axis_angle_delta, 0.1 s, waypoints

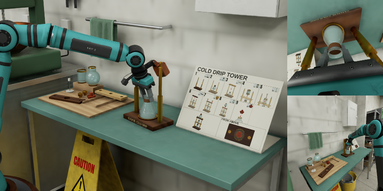R 755 -322 898, 34 2 -94, -6 100 0, 39. Camera -262 -1679 1466, 56 77 -31, 81 -59 0

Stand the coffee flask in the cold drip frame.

position: 0.0 0.0 -0.3; gripper: 0.0
